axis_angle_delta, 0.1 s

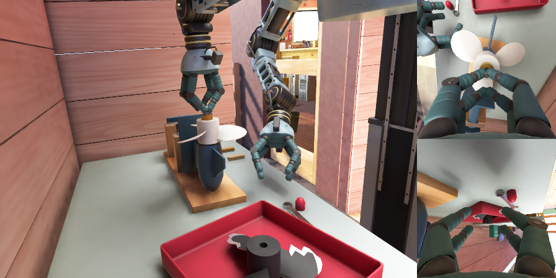R 290 -27 77, 43 63 -64, -82 57 0, 50, tips 19 -33 131, 19 33 131, -19 33 131, -19 -33 131. L 430 -121 234, 0 1 -100, 98 21 0, 0, tips 19 7 128, 19 -7 128, -19 -4 128, -19 5 128. Base. Camera 605 536 355, -26 -92 -29, -96 29 -7

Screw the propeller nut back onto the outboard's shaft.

right position: 0.0 -0.1 0.0; rotation: -0.96 0.03 -0.28 0.1; gripper: 5.0; thumb: 0.0 0.0 0.0; index: 0.0 0.0 0.0; middle: 0.0 0.0 0.0; ring: 0.0 0.0 0.0
left position: -0.8 -0.2 -0.5; rotation: -0.02 0.01 -1.00 19.5; thumb: -0.1 -2.3 -1.4; index: 0.0 3.4 -2.5; middle: 0.0 3.1 -2.4; ring: 0.0 -3.1 -2.4
